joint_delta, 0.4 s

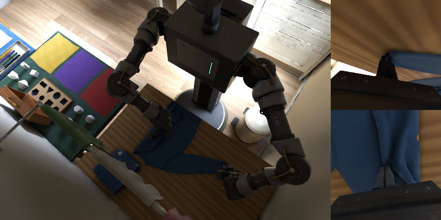R joints 90 -5 -117 97 -63 -3 12, 424 8 811, 0 0 -100, -1 -100 0, 2. L joints 87 51 -123 93 -65 24 -23, 383 389 797, -43 -24 -87, 47 -88 1, 3. Torso joints 734. Base. Camera 618 267 1949, -25 -28 -93, -60 79 -8

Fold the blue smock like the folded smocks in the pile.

R499489503488498504501502 L498499499499501498500502 B500500500
